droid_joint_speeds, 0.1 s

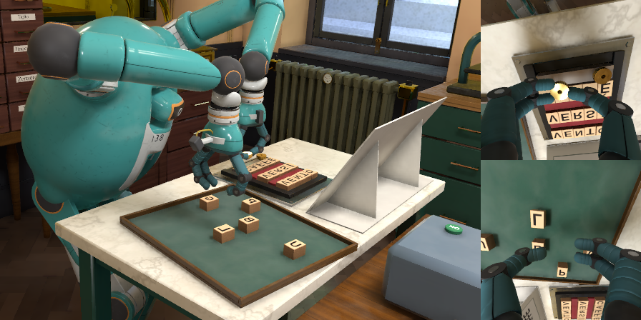R joints 115 100 -93 119 -77 80 65, 418 -355 84, 0 0 -100, -92 39 0, 38, tips 0 -28 129, 12 26 131, -12 26 131. L joints 141 32 -109 105 -64 58 143, 395 -43 50, 0 1 -100, 57 82 1, 16, tips 0 17 129, 12 -16 131, -12 -16 130. Torso joints 417. Base. Camera 705 -1323 523, -23 91 -34, 96 27 6

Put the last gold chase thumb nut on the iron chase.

[0.00, 0.00, 0.00, 0.00, 0.00, 0.00, -0.01, 0.70, 0.000, 0.000, 0.000, 0.000, 0.000, 0.000, 0.000, 0.000, 0.000, 0.08, -0.16, -0.05, -0.01, 0.04, -0.07, 0.57, 0.99, 0.000, 0.000, 0.000, 0.000, 0.000, 0.000, 0.000, 0.000, 0.000, 0.000, 0.000, 0.000, 0.00]
